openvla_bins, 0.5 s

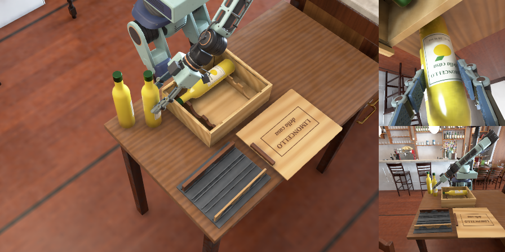R -116 -83 1430, -66 60 46, 37 79 -50, 55. Base. Camera 1287, 1 -53 -85

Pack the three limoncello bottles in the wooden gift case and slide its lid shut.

128 122 118 128 128 128 84 128 128 128
